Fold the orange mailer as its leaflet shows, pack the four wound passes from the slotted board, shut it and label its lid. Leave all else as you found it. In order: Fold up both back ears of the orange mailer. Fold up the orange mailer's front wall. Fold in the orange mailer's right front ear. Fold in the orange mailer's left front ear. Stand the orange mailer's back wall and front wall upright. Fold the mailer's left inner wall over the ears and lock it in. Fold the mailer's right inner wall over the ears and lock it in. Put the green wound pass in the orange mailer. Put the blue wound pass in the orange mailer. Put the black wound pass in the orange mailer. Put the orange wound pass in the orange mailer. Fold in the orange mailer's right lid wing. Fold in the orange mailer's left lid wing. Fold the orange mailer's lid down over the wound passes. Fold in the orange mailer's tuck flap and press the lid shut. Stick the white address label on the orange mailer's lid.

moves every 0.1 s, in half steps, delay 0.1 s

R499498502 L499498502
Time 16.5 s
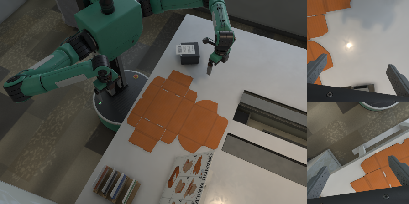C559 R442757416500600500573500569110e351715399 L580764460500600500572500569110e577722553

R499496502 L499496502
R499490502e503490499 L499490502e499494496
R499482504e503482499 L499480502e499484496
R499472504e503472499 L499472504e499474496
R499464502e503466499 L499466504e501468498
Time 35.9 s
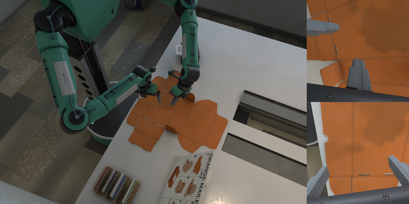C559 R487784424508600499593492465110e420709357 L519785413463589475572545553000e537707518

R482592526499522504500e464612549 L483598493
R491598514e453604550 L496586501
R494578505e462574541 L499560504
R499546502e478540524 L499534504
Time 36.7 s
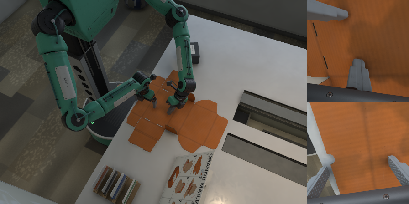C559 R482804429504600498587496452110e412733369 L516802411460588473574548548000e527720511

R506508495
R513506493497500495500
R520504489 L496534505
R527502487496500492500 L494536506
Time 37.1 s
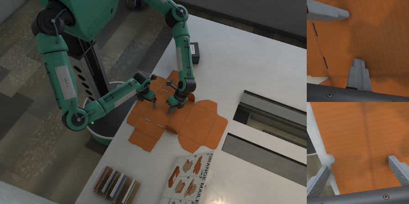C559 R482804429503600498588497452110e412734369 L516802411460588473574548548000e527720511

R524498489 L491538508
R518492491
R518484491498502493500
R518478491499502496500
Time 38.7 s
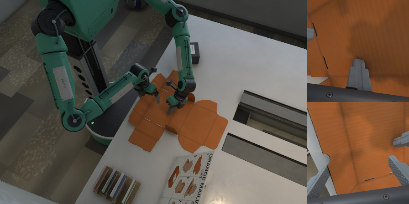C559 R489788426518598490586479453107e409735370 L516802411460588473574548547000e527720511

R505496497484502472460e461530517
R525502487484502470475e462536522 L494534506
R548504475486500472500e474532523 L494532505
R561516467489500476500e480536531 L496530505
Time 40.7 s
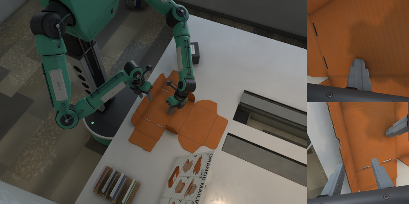C559 R485780422522597488585475453050e397748381 L516802411460588474574548548000e527720511

hold
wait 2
R501502498
Re504494493
hold
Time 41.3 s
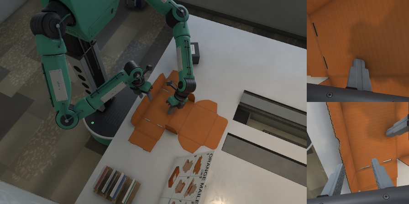C559 R485780422522597488585475453050e397748381 L516802411460588474574548548000e527720511

hold
R501500498
R495500494499498502460
R462498475498484506460
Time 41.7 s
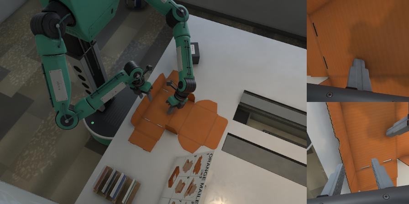C559 R485780422522597488585475453050e397748380 L516802411460588474574548548000e527720511

R422496455497470510460
R400498444497464510472
R400504444497464510500
R422532455497470510500e418434460
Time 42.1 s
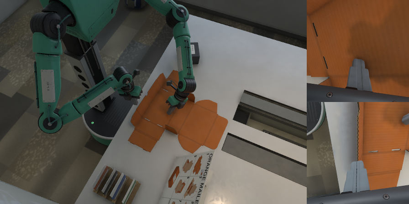C559 R469779413518598490594480472000e383739371 L516802411460588474574548548000e527720511

R447564469498478508500e441458480
R474590483
R496596492
R526572489
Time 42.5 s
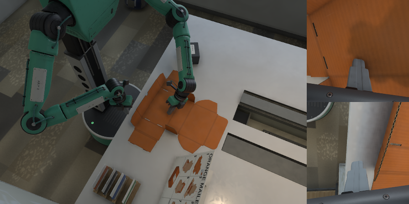C559 R459794407515598491598484485000e370730366 L516802411460588474574548548000e527720511

R550540480500494500500
R552514466501472498500
R540504458501448496500
R537500461499436491500e510462468
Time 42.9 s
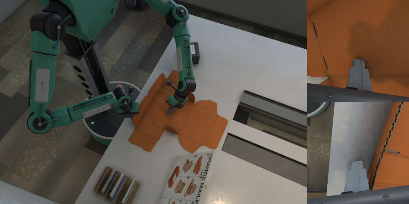C559 R467802402517598494599483498000e374734368 L516802411460588474574548548000e527720511

R545498470496434486500e515468473
R553498485492434485500e520482483
R555498498488434484500e526492491
R553500512485434487500e535498494
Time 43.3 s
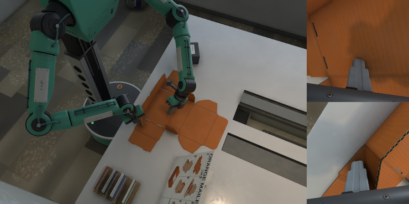C559 R477802396527596501586475545000e377728363 L516802411460588474574548548000e527720511

R548500521480436492500
R543500536478438495500
R536500551480444496500
R521500561488462498500
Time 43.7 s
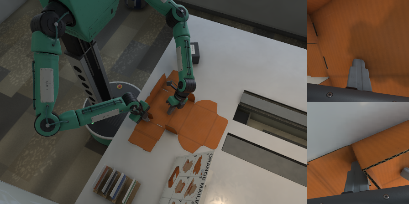C559 R486802402532595502554480581000e385729363 L516802411460588474574548548000e527720511

R505500564494482500500
R492500554
R483500541
R487500523
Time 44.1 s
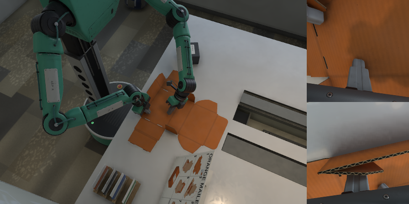C559 R487802414532595502543484589000e391733365 L516802411460588474574548548000e527720511

hold
hold
hold
R529494513513504504500
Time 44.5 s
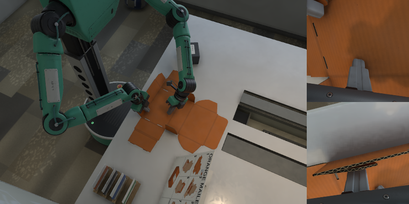C559 R486802416533594501543484589000e390734366 L516802411460588474574548548000e527720511

R554486521523506507500e553504506 L500516506
R548486515517504505500 L504476514
R519492506506502502500 L511428524e542458534
L517390541e557438553
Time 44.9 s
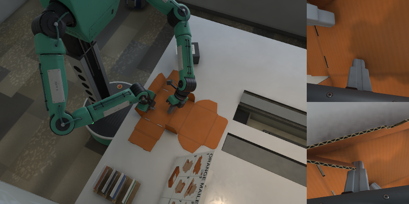C559 R494800418529595511547476585000e397734367 L517799412460588474574547548000e528719512

L513386560501498498500e558434568
R494498505 L495414584505490489500
L475446601510478480500
L458474608514472475500
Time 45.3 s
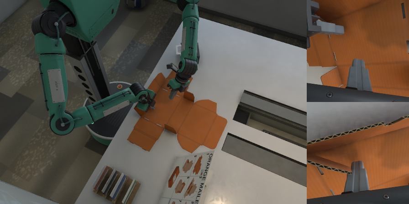C559 R494799419530595511547476585000e397734367 L517780426467591474574542553000e541706527

L447492611517468474500
L440500611517468472500
R504500501502500501500 L438500613515468471500
R527496506515498500500 L439500615515468471500
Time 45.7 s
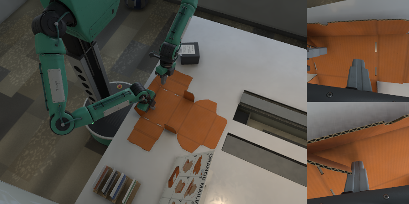C559 R494800418530595511547476585000e397734367 L507778448491598480566521573000e546696540

R555492511527496500500 L443506610515468471500e499508504
R571500514526496496500 L452534592513474477500e492528493
R566512516521498492500 L464566568509480484500e484548491
R538520512513500493500 L480592538505488491500e480560492
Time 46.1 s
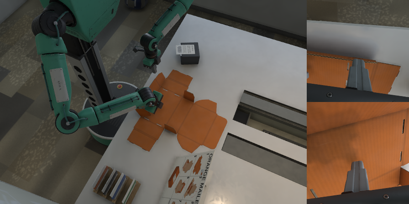C559 R505800421531591527545461581000e403735368 L496783469512599489551503586000e546698542

R513522506 L496600511e480556492
R499524502 L523574486
R497524501 L549538469
R497522501 L572514470491502501500
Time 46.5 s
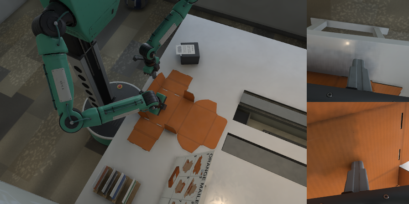C559 R509803421533589530544457579000e405737371 L498800469515598491548500588000e543709540

L581504477482504505500e512482548
L574500464474506502500e510486541
L556498440471506497500e502500513
L526498422481502494500e494512473
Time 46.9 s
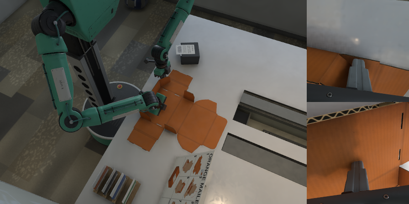C559 R509804421533589531544457579000e405737371 L512801462513597478551513585000e544706546

L495498417e487514440
L464498428e482518431
L446498445498500499500e481520442
L442498471e483518459
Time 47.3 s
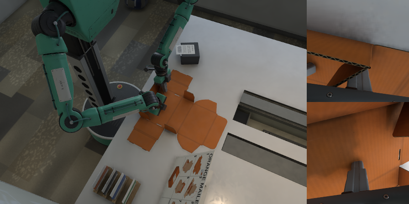C559 R509804421533589531544457579000e405738371 L510801446515595472552516584000e542709537

L452498491
L471498499
L489500503
hold
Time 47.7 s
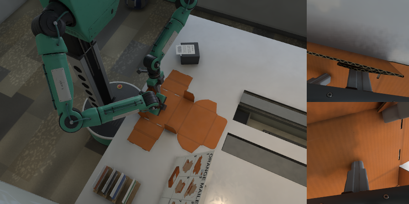C559 R509804421533589531544457579000e406738371 L502801443516595471552517584000e539712531

hold
L506480500509500519500
L514458496516500536500
L522432490515500534500
R497522501 L528424486511500520500e520444498
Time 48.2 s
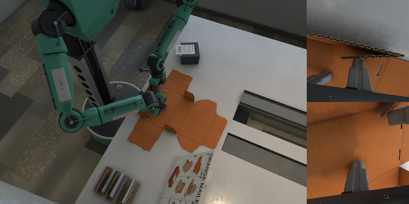C559 R509804421533589531544457579000e405738371 L503797443504597477549518585000e541708532

L553428479509500505500e514446488
L582442471508498494500e510450482
L606468470509498490500e503464476
R497524501 L616484469509500490500e500476475
